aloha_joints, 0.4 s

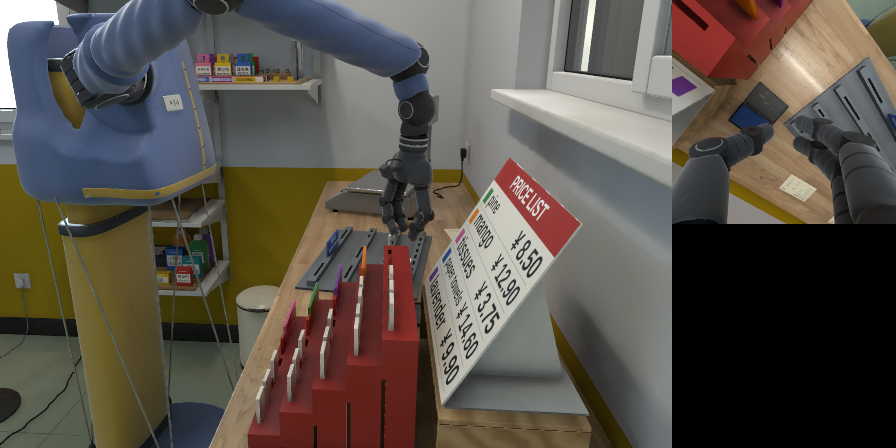R joints 114 34 -125 96 -67 22 11, 809 -237 202, -6 5 -100, -74 67 8, 25, tips 0 -25 176, 15 23 178, -15 23 178. Torso joints 833. Base. Camera 950 -1421 586, -23 92 -30, 97 24 -1
[1.988, 0.596, -2.176, 1.669, -1.168, 0.381, 0.198, 0.17, 0.000, -0.025, 0.176, 0.015, 0.023, 0.178, -0.015, 0.023, 0.178, 0.833, 0.000, 0.000, 0.000]

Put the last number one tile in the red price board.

[1.964, 0.508, -2.197, 1.662, -1.124, 0.374, -0.032, 0.17, 0.000, -0.025, 0.176, 0.015, 0.023, 0.178, -0.015, 0.023, 0.177, 0.832, 0.000, 0.000, 0.000]
